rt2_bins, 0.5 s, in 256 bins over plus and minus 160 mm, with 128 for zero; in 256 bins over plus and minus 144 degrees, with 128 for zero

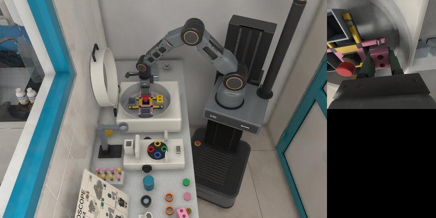R 141 -470 117, 0 1 -100, -90 -44 0, 36. Base. Camera 1141 101 1228, -60 -28 -75, -41 91 0

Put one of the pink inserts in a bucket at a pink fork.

0 128 128 128 128 128 128 122 128 128 128
